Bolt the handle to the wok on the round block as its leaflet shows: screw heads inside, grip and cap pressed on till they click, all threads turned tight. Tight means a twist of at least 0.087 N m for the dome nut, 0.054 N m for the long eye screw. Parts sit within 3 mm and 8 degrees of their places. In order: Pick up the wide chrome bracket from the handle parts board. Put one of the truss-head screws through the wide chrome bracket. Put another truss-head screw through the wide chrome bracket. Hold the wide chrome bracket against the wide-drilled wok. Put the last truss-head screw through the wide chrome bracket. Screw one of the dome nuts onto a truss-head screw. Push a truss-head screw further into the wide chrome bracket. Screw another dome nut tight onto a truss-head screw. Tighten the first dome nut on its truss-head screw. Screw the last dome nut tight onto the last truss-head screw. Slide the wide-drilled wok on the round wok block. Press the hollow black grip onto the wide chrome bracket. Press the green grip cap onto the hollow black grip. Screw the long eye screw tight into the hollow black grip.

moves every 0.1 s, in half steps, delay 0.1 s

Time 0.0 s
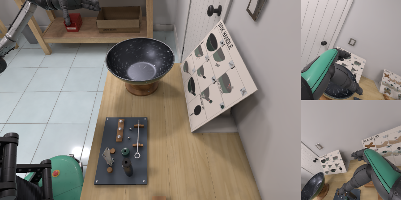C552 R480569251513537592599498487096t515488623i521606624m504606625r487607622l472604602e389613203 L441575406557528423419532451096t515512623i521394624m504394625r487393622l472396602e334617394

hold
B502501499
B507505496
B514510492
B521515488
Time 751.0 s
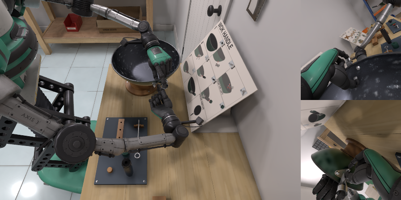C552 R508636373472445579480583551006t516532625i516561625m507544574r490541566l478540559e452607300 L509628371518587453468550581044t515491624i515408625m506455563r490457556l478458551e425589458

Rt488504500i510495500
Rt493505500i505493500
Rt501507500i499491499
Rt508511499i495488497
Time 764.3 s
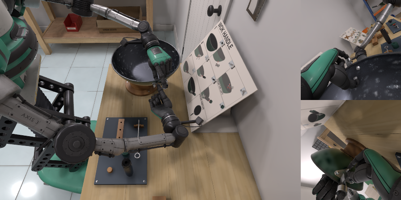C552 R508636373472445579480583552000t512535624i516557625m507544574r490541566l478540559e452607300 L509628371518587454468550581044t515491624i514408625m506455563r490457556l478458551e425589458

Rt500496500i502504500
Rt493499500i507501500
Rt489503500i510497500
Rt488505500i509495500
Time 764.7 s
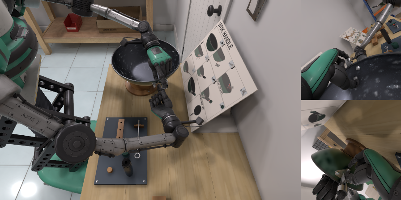C552 R509636373472445579480583551007t514532624i518562625m507544574r490541566l478540559e452607300 L509628371518587453468550581044t515491624i514408625m506455563r490457556l478458551e425589458

Rt495506501i504493500
Rt503509500i498491499
Rt510512499i495488497
Rt512508499i495491497
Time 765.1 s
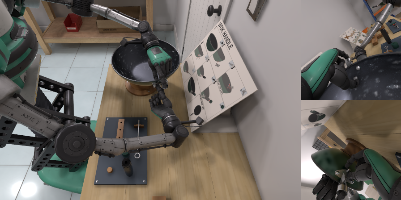C552 R508636373472445579480583552000t505538625i526555625m507544574r490541566l478540559e452607300 L509628371518587454468550581044t515491624i514408625m506455563r490457556l478458551e425589458

hold
Rt510507498i497493497
Ri497493497
Rt510509497
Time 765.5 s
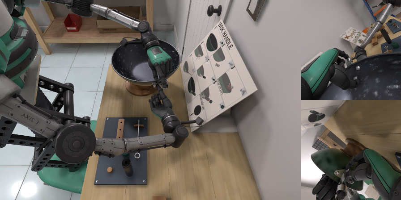C552 R508636373472445579480583552000t508539625i522554625m507544574r490541566l478540559e452607300 L509628371518587454468550581044t515491624i514408625m506455563r490457556l478458551e425589458

Rt510510496i497492496
Rt510510496
Rt511511496i498490496
hold
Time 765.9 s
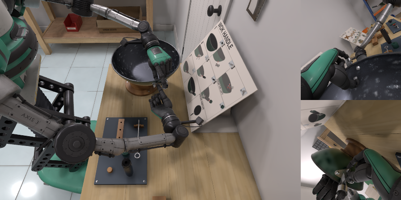C552 R508636373472445579480583552000t510537624i518555625m507544574r490541566l478540559e452607300 L509628371518587453468550581044t515490624i514408625m506455563r490457556l478458551e425589458

Rt507498501i498503501
Rt506496500i498505500
Rt505494500i498507500
Rt501496500i500505500
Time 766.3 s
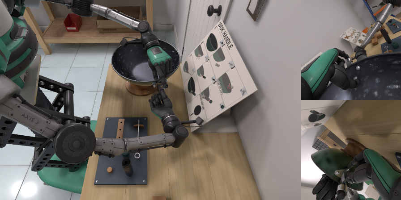C552 R508636373472445579480583552003t514534625i516559626m507544574r490541566l478540559e452607300 L509628371518587454468550581044t515491624i514408625m506455563r490457556l478458551e425589458

Rt496498500i505502500
Rt490502500i509498500
Rt488504500i510495500
Rt492505500i507494500
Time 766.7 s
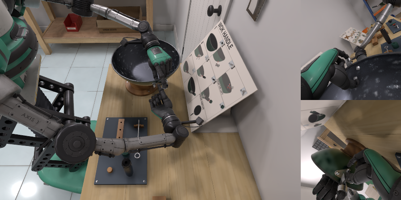C552 R509636373472445579480583551004t509534624i522561626m507544574r490541566l478540559e452607300 L509628371518587453468550581044t515491624i514408625m506455563r490457556l478458551e425589458

Rt500507500i501492499
Rt508511499i496489497
Rt510512498i494487496
Rt510507499i496493498
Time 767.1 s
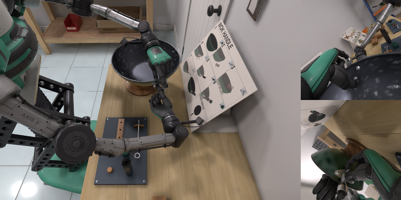C552 R508636373472445579480583552000t507540625i524553625m507544574r490541566l478540559e452607300 L509628371518587454468550581044t515491624i514408625m506455563r490457556l478458551e425589458

Rt510506499
Rt510507498i497493497
Rt510508497i497492496
Rt510509497
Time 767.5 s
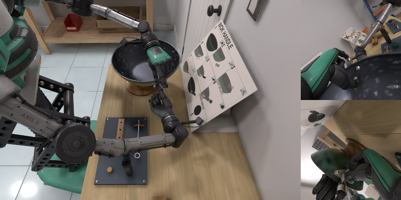C552 R508636373472445579480583551000t508539624i521554626m507544574r490541566l478540559e452607300 L509628371518587454468550581044t515490624i514408625m506455563r490457556l478458551e425589458

Rt511510497i497491496
Rt511510496
hold
Rt511511496
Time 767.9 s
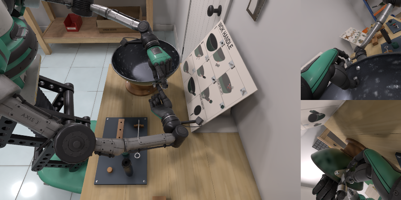C552 R508636373472445579480583551000t508538624i518555625m507544574r490541566l478540559e452607300 L509628371518587453468550581044t515490624i514408625m506455563r490457556l478458551e425589458

Rt508496501i498504500
Rt508494501i498507500
Rt505494500i498507500
Rt498497500i502504500
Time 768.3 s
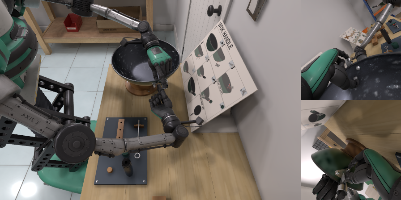C552 R508636373472445579480583552004t515533625i516560625m507544574r490541566l478540559e452607300 L509628371518587454468550581044t515491624i514408625m506455563r490457556l478458551e425589458

Rt492500500i508500500
Rt489503500i511496500
Rt490505500i509495500
Rt496506500i503493499
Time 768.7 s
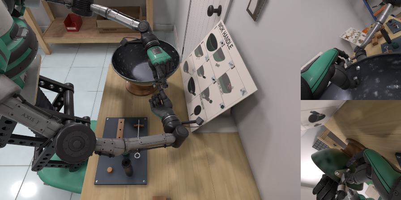C552 R509636373472445579480583551003t507534624i525560625m507544574r490541566l478540559e452607300 L509628371518587454468550581044t515491624i514408625m506455563r490457556l478458551e425589458

Rt504509499i497490498
Rt509512499i494487497
Rt511507499i495492498
hold
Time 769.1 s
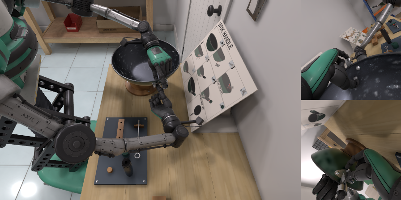C552 R508636373472445579480583551000t506540624i524553625m507544574r490541566l478540559e452607300 L509628371518587454468550581044t515491624i514408625m506455563r490457556l478458551e425589458

Rt510507498
Rt510508498i498493497
Rt510509497i497492496
Rt511509497
Rt511510496i497491496
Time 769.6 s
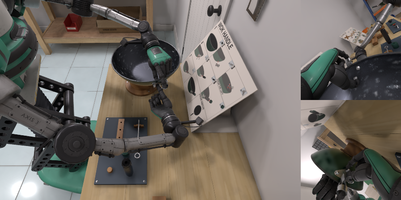C552 R508636373472445579480583551000t508539624i521554625m507544574r490541566l478540559e452607300 L509628371518587454468550581044t515491624i514408625m506455563r490457556l478458551e425589458

hold
hold
Rt508510497
Rt508504499i500497498
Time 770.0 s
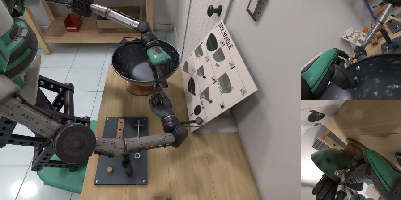C552 R508636373472445579480583551000t509538624i517555625m507544574r490541566l478540559e452607300 L509628371518587453468550581044t515490624i514408625m506455563r490457556l478458551e425589458

Rt508495501i499505500
Rt508493501i498507500
hold
Rt501497500
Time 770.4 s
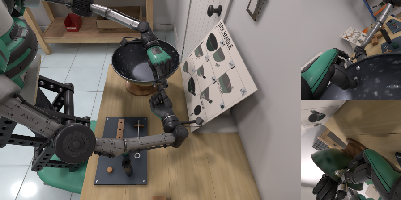C552 R509636373473445579480583551006t516532624i516561625m507544574r490541566l478540559e452607300 L509628371518587453468550581044t515491624i514408625m506455563r490457556l478458551e425589458

hold
Rt499499500i501501500
Rt499500500i500500501
Ri500501500m500499500r500499500l500499500
Rt499499500
hold
hold
Rt499498500
hold
Rt498498500
Rt498498501
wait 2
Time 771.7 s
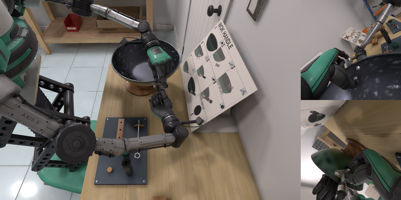C552 R509636373472445579480583551007t515531624i516563625m507544575r490540566l478539559e452607300 L509628371518587454468550581044t515491624i514408625m506455563r490457556l478458551e425589458

hold
hold
hold
Rt499497500
hold
hold
hold
hold
Rt499497501
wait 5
Rt499496501
hold
hold
Rt500501500i500499500m499500500
Rt500505500i500497500
hold
Rt500505500i500496501
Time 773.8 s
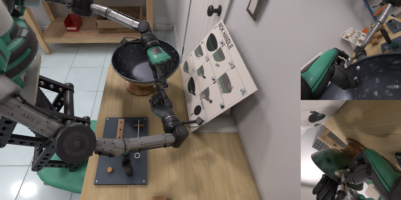C552 R508636373472445579480583552005t515533625i516562625m506544575r490540566l478539559e452607300 L509628371518587454468550581044t515491624i514408625m506455563r490457556l478458551e425589458

Rt500499499i500496500
Rt500499499i500495500
Ri501494500
Rt501507499i501496499m500500499
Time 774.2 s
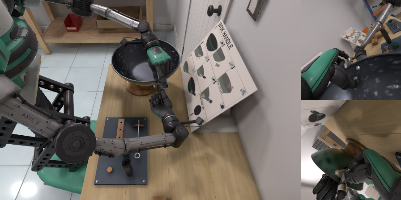C552 R508636373472445579480583551003t515533624i516557626m506544574r490540566l478539559e452607300 L509628371518587454468550581044t515490624i514408625m506455563r490457556l478458551e425589458

Rt501512498i501493497m500500497r500500498l501500498
Rt501514497i501492496r500500497
Rt501510497i501493497m500500497l501501497
Rt502506498i501496498m500500497r500500497
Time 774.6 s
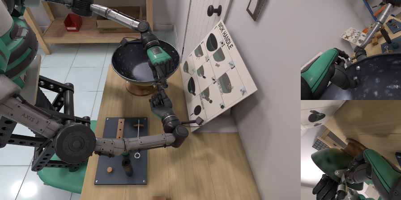C552 R508636373472445579480583552000t514535625i516557626m506544572r490540564l479539558e452607300 L509628371518587454468550581044t515491624i514408625m506455563r490457556l478458551e425589458

Rm500500497r500500497l500500498
Rm500500497l500500498
Rm500500497r500501498
Rt502507498i501494498l500501498
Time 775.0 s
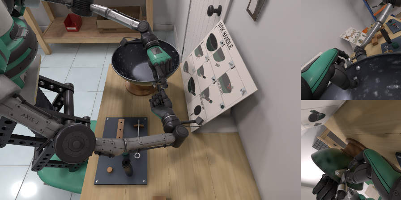C552 R508636373472445579480583552001t514535624i516557625m506544568r490540560l479540555e452607300 L509628371518587454468550581044t515490624i514408625m506455563r490457556l478458551e425589458

Rt502509498i501493498m500500498r500501498
Rt502510497i501492498m500500497r500501498l500501498
Rt502511497i501491498r500501498l500501498
Rt502512496i501490496m500501497r500501498
Rt503512496
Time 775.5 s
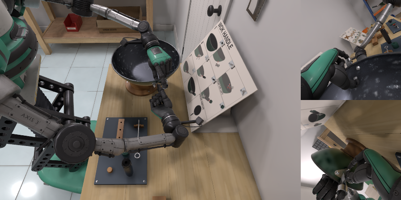C552 R508636373472445579480583552000t514535624i516557626m506544565r490542558l478541553e452607300 L509628371518587454468550581044t515491624i514408625m506455563r490457556l478458551e425589458

Rt503509497i501493497r499501498l500500499
Rt503507498i501495498r499501499
Rt503509497i501493498
Rt503510497i501492498
Rt503512497i501491497
Rt502511497i502490497m500500501
Rt500500499i500500499m500500502r500499501l500500501
Rt500495500i501505500m500500503r500499502l500499502
Rt497496500i503504500r500499503
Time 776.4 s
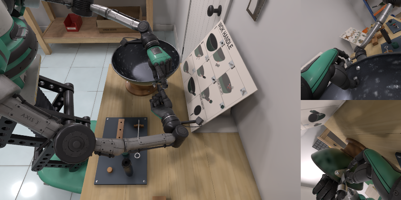C552 R508636373472445579480583552001t514535624i516557625m506545564r490543556l478541551e452607300 L509628371518587454468550581044t515490624i514408625m506455563r490457556l478458551e425589458

Rt493499500i506502500m500500502l501499502
Rt490503500i509497500m500500502r500500502l501500502
Rt490505500i508495500r500500502
Rt496506500i504494500m500500502
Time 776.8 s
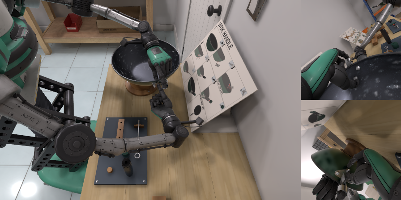C552 R509636373473445579480583551004t508534624i522560625m506545567r490542559l478540554e452607300 L509628371518587453468550581044t515491624i514408625m506455563r490457556l478458551e425589458

Rt504508499i498491498l500500501
Rt510511498i494488496r500500501
Rt512507499i495491497m500500501
Ri496493498
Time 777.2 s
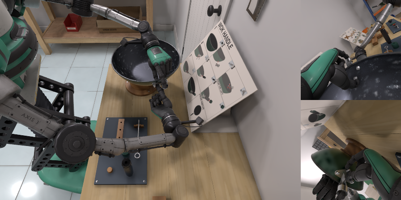C552 R508636373472445579480583552000t506540624i525552625m506545569r490542561l478540555e452607300 L509628371518587454468550581044t515490624i514408625m506455563r490457556l478458551e425589458

hold
Rt510507498l501500501
Rt510508497i497492496
Ri497491496r500500501
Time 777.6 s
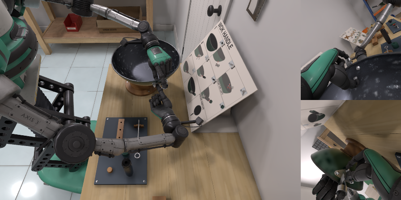C552 R508636373472445579480583551000t508539624i521554626m506545569r490542562l478540556e452607300 L509628371518587454468550581044t515490624i514408625m506455563r490457556l478458551e425589458

Rt511509496i497491495
Rt511510497
Rt511510497
Rt507497501i498502500m500500501
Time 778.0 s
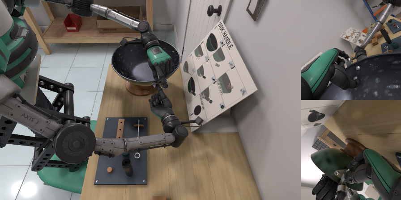C552 R508636373472445579480583551000t508538623i517555625m506545569r490542562l478540556e452607300 L509628371518587453468550581044t515490624i514408625m506455563r490457556l478458551e425589458

Rt507494501i499505501
Rt505492501i499507501 Lt502483499
Rt501495500i500505500
Rt495498500i505502500
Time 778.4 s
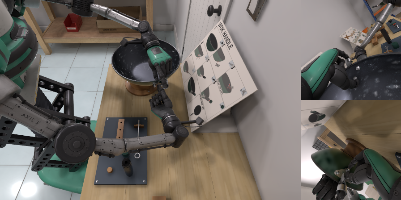C552 R509636373472445579480583551005t515533624i516560625m506545570r490542562l478540556e452607300 L509628371518587454468550581044t514490624i514408625m506455563r490457556l478458551e425588458

Rt491502500i509498500
Rt489505500i510495500
Rt492505500i506494499
Rt500507500i500492499
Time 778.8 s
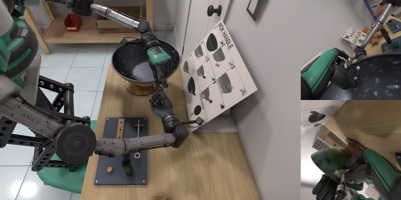C552 R509636373472445579480583552000t504536624i526557625m506545570r490542562l478540556e452607300 L509628371518587454468550581044t514490624i514408625m506455563r490457556l478458551e425588458

Rt507510499i495489497
Rt511512498i495488496
Rt510506499i496492497
hold
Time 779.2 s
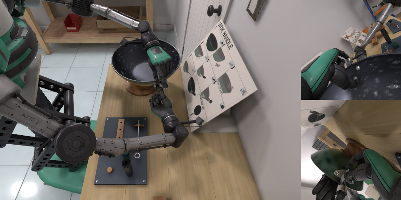C552 R508636373472445579480583551000t507542624i524553625m506545570r490542562l478540556e452607300 L509628371518587454468550581044t514490624i514408625m506455563r490457556l478458551e425588458

Rt510505499i497493497
Rt510506498i497492497
Rt510506497i497492496
Rt511507497i497491496
hold
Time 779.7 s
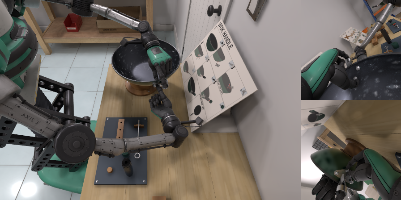C552 R508636373472445579480583551000t508541623i521554625m506545570r490542562l478540556e452607300 L509628371518587454468550581044t514490624i514408625m506455563r490457556l478458551e425588458

hold
Rt511508497i500490496
Rt507493501i498504500
Rt505489502i498507501
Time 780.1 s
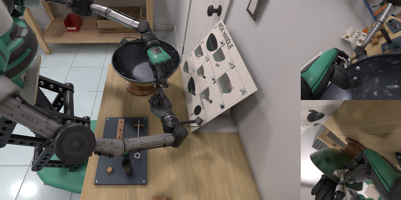C552 R508636373472445579480583551000t511542622i517553625m506545570r490542562l478540556e451607300 L509628371518587454468550581044t514490624i514408625m506455563r490457556l478458551e425588458

Rt504489502i499508501
Rt499495501i502505501
Rt492500500i507500500
Rt489503500i510496500
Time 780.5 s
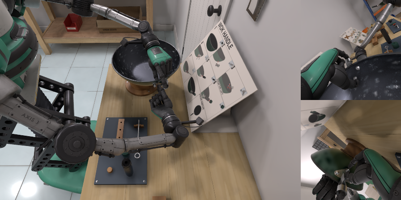C552 R509636373473445579480583551006t514532624i517561626m506545570r490542562l478540556e452607300 L509628371518587454468550581044t514490625i514408625m506455563r490457556l478458551e425588458

Rt490504500i509494499
Rt497506500i503493499
Rt505509499i497490498
Rt510512498i494488496
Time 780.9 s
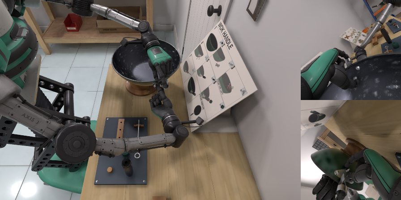C552 R509636373472445579480583552000t504536624i527555625m506545570r490542562l478540556e452607300 L509628371518587454468550581044t514490625i514408625m506455563r490457556l478458551e425588458

Rt511507499i495492497
hold
Ri497493497
Rt509506498
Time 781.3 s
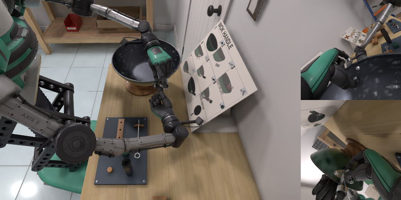C552 R508637373472445579480583551000t508541624i523553625m506545570r490542562l478540556e452607300 L509628371518587454468550581044t514490625i514408625m506455563r490457556l478458551e425588458

Rt510506497i497492496
Rt510507497i497491496
hold
Rt511507497
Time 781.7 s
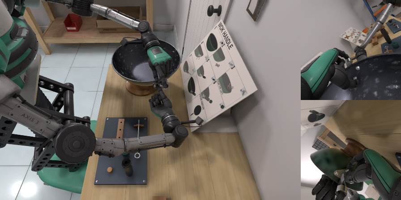C552 R508637373472445579480583551000t508541623i518554625m506545570r490542562l478540556e452607300 L509628371518587454468550581044t514490625i514408625m506455563r490457556l478458551e425588458

Ri500490496
Rt507507498
Rt505500500i500497498 Lt503483499
Rt504491502i498506501
Rt504489502i498508501
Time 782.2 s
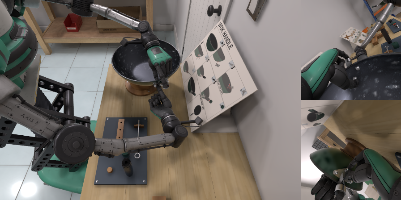C552 R508636373472445579480583551000t511541622i517554624m506545570r490542562l478540556e451607300 L509628371518587454468550581044t513490625i514408625m506455563r490457556l478458551e425588458

hold
Ri500504500
Rt500498500
hold
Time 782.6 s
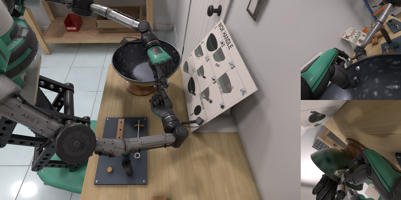C552 R509636373472445579480583551006t515532624i516561625m506545570r490542562l478540556e452607300 L509628371518587454468550581044t514490625i514408625m506455563r490457556l478458551e425588458

Rt500500501i499500500
Ri499501500m500499503r500499503l500500502
Rt500499500m500498504r500498504
Rr500499503
Rt500498500l500499501
hold
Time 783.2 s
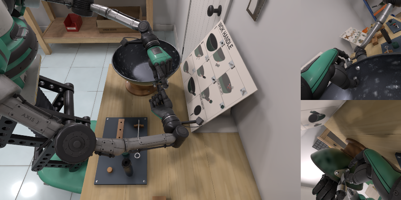C552 R509636373472445579480583552005t515532624i515562625m506543574r490540566l478540558e452607300 L509628371518587454468550581044t514490625i514408625m506455563r490457556l478458551e425588458

hold
Rt500498501l501500501
hold
hold
Rt500497500
hold
hold
Rt500497501
hold
hold
hold
hold
hold
Rt500496501
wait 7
Rt500495501
hold
hold
hold
hold
hold
Lt503483498
hold
Rt500494501
hold
R500498500501500493500t500499500
R503498501506500480500t501505499i501496499m500500499r500500499l500500499
